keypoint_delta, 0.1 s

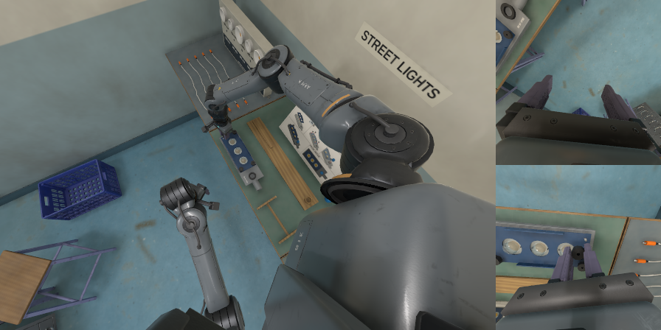R -124 832 482, 0 100 -1, -70 1 71, 24. L -184 669 90, 0 100 0, -42 0 -91, 94. Base. Camera 1725, 0 94 35, 100 0 0

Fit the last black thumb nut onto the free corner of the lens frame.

R493517513497500507503500497 L500500500 B500500500
